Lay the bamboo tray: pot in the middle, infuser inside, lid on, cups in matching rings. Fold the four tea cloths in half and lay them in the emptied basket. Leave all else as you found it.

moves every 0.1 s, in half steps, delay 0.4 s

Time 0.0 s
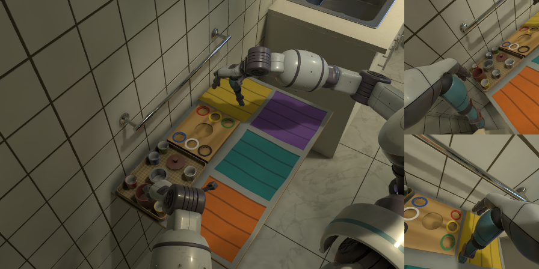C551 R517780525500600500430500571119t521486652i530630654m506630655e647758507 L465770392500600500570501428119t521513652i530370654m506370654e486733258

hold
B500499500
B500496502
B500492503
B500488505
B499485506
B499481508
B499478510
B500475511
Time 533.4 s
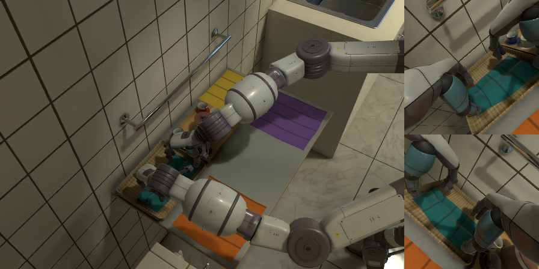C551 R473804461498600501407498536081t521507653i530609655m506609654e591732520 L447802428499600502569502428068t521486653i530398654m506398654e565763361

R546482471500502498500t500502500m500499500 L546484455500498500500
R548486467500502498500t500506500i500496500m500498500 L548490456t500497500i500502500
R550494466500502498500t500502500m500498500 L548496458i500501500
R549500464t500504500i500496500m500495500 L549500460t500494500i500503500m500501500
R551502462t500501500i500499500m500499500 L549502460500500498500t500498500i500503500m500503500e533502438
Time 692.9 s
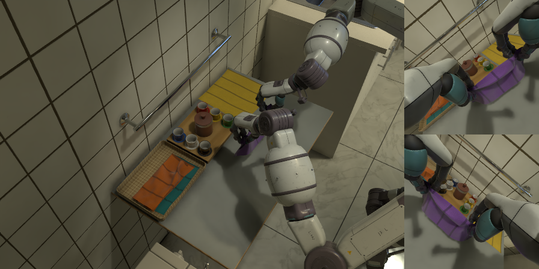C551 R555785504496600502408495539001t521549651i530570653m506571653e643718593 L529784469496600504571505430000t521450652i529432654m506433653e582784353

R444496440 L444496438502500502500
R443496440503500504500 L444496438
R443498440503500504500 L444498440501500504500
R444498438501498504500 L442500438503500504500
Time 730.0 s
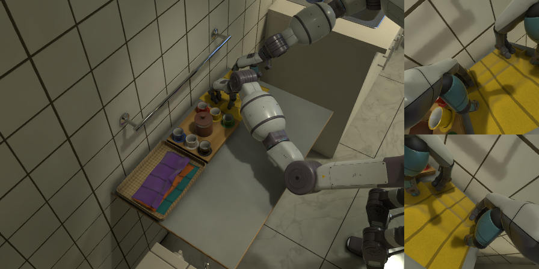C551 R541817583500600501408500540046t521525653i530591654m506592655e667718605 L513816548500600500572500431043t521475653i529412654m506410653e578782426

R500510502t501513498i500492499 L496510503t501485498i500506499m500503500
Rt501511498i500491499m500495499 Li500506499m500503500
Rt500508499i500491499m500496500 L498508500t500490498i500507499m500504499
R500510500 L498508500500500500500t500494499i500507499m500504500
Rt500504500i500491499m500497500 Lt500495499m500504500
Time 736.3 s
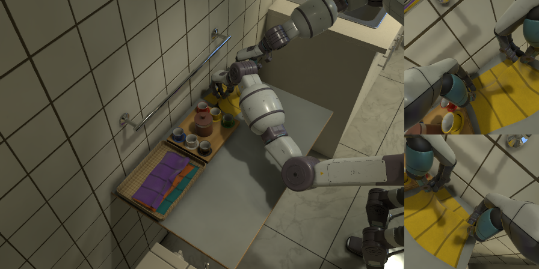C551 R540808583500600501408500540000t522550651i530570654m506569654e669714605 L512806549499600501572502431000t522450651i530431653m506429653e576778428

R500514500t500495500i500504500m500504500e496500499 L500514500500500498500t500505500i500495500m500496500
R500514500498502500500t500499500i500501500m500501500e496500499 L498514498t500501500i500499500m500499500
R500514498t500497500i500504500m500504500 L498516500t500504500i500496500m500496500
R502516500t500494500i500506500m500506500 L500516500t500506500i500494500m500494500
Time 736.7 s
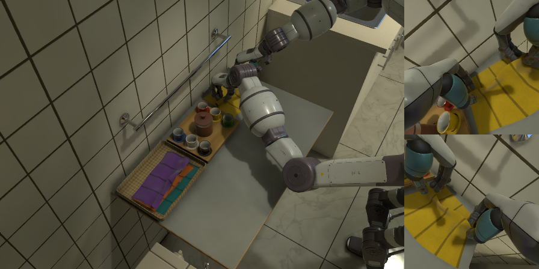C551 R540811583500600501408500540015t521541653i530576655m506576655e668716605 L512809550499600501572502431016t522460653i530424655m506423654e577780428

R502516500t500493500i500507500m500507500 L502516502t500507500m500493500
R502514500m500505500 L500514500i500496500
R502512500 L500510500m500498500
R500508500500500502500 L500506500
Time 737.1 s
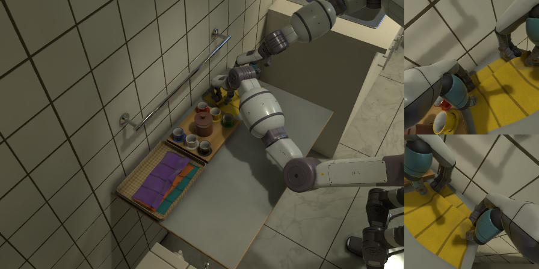C551 R540813583500600500409500541019t521538653i530578655m506578655e668716605 L512812549500600501572501431021t521462653i530421654m506421654e578780428

L500504500
hold
hold
Rt500501500
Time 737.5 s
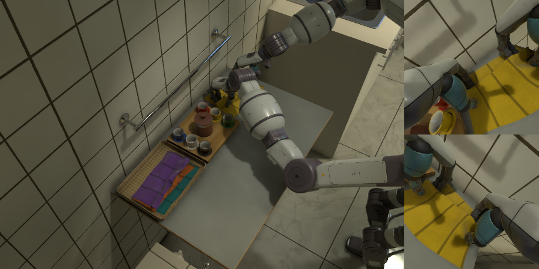C551 R541816583500600500409500541033t521531653i530585655m506585654e667718605 L512815550499600501572501431034t521469653i530415654m506414654e578781428

L500498500i500499500
R502500500t501505499i500497499m500499499 L502498500t500496500i500502500m500501500
Rt500501500i500499500m500499500 L502496498t500499500i500501500
R502500500t500503500i500496500m500495500 Lt500496500i500504500m500505500
Rm500496501 Li500501500m500501500
Rt500501500i500499500m500501500 Lt500494499i500503500m500502500
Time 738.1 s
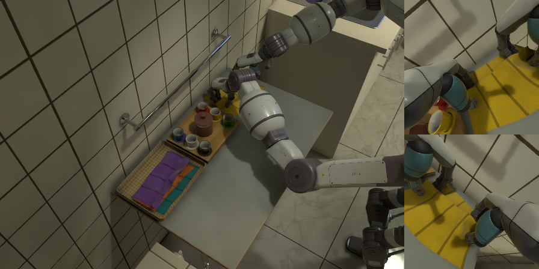C551 R540817583499600500409500541032t521532653i530585655m506585654e668718605 L512815550499600501572501431034t521469653i530415654m506415654e579781428

Rt501506499i500497499m500499499 Lt500499500m500502500
R502500500t501510498i500494499m500497499 Lt500501500i500499500m501500500
Rt501511498i500493499m500496499 L502498500t500498500i500502500m500501500
Ri500495499 Lt500501500i500501500m500501500
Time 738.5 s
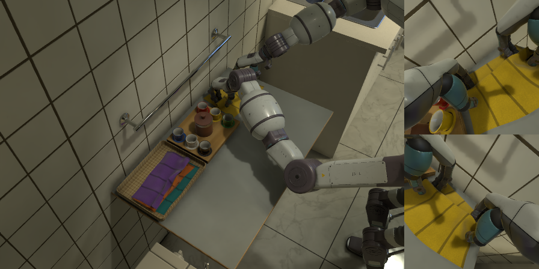C551 R541817583499600500409500541026t521535653i530581654m506581654e668718605 L512815549499600501572501431027t521466653i530418654m506418654e579782428

Rt500505499i500497499m500497500 L500500500i500501500m500501500
Rt500503499i500497499 Lt500496499i500502499m500502499
Lt501491498i500505499m500503499
Ri500499500m500499500 Lt501489498i500506499m500504499
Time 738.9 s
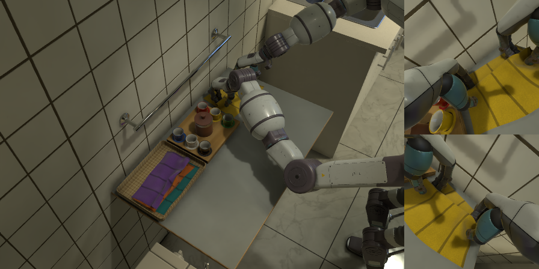C551 R541817583499600500409500541013t522544651i530576653m506579654e668718605 L512815549499600501572501431025t521464653i530418654m506418654e579782428

Rt499498501i500501501 Li500505499
Rt499496501i500502501 Lt499506502i500498501m500500501
Rt499495502i500502501 Lt499504502i500499501
Rt500498501 Lt500499500i500502500m500501500
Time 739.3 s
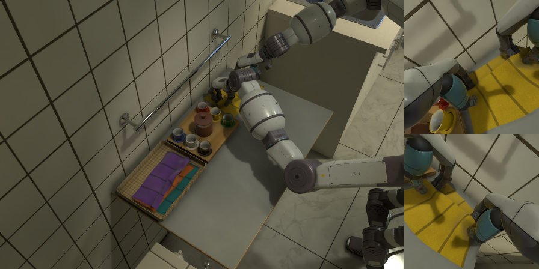C551 R541817583499600500409500541005t523548650i530572652m506576654e668718605 L512815549499600501572501431019t522460652i530422654m506420654e579782428

Rt500503500i500498500m500498500 Lt501491497i500507498m500504499
R502500498t501507499i500495499 L498502502t500493498i500505499
Rt501507498m500497499 L498504502t499502501i500499501m500501500
Rt500505498i500496499m500497499 Lt499506502i500496501m500498501
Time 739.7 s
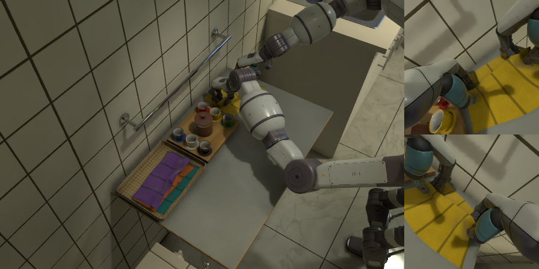C551 R541817583499600500409500541009t522545651i530574653m506576654e668718605 L512815549499600501572501431016t522459653i530423654m506422654e579782428

Rt500504499 L500502500t500501500i500501500m500501500e495496497
Lt501493498i500505498m500503499
R502500500 Lt501490497i500506498m500504499
Ri500497499m500499500 Li500504499
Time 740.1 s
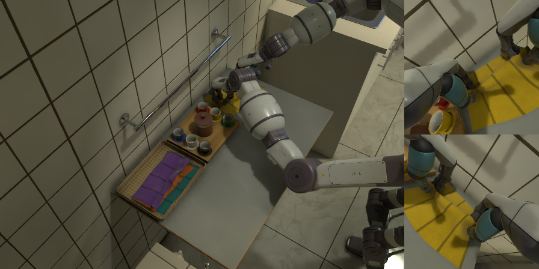C551 R541817582499600500409500541002t522550651i530570653m506574653e668718605 L512815550499600501572501431007t522454651i530428654m506425653e579781428

Rt500504499i500496499
hold
Rm500499500 Li500503499
Ri499496499
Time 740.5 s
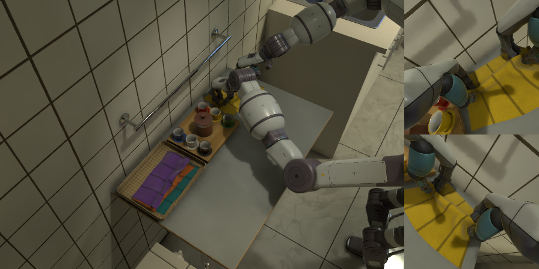C551 R541817582499600500409500541000t522551651i530570653m506572653e668718605 L512815550499600501572501431004t523452651i530429653m506427653e578781428

Rm500498500 Lm500502499
hold
Rt501505499i500495499
hold
Lm500501500
Rt501506498i500494498m500498500
hold
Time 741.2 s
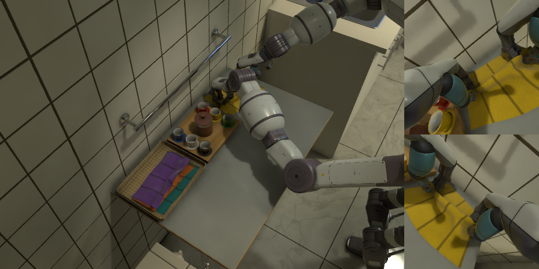C551 R542817582499600500409500541000t522551651i529570653m506571653e668718605 L512815550499600501572501431002t523451651i530430653m506427653e578781428

R500498500 L498494500
R500494500 L498488500t500497499
R500490500 L500482500
R500486500 L500478500
R500484500t500506498 L498472502
R500484500 L498472502
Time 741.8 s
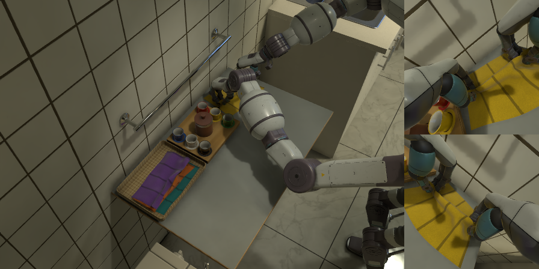C551 R542817582499600500409500541000t522550652i530570654m506569653e668718605 L512815550499600501572501431002t523451651i530430653m506427653e578781428

R500488500 L498474500
R500488500 L498480500
R500490500 L498488500
L500496502
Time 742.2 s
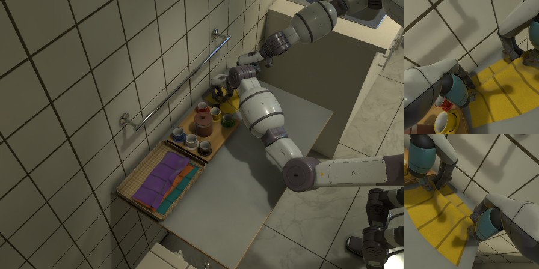C551 R541814582499600500409499541000t522550652i530570654m506569653e669717605 L512810550499600501572501431002t523451651i530430653m506428653e577779428

L500502502
L500508500t499497500
R500502500 L500514500t499501500i499500500m501500500
L500516500t499506502i500496501m500497501
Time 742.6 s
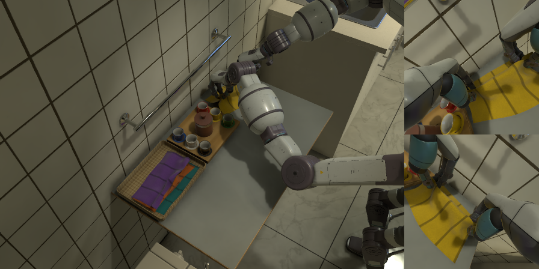C551 R542811582499600500409500541000t522550652i530570654m506569653e670716606 L511806550499600501572501431002t523451651i530430653m506428653e576778429

R500502500 L500516500t499511502i500492501m500494501
R500502500 L500514500t499508502i500494501m500496501
L500514500t499508501i500494501m500495500
L500514500t500503500i500498500m500499500
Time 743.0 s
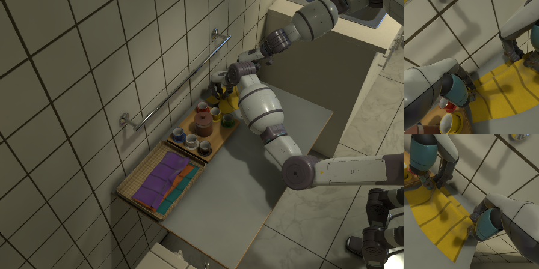C551 R542811582499600500409500541000t522550652i530570654m506569653e670716606 L511807550500600501572501431002t523451651i530430653m506428653e576778429

L500514500t500505500i500496500m500496500
L500512500t500501500i500499500m500499500
L500514500t500504500i500496500m500496500
L500514500t500505500i500496500m500496500
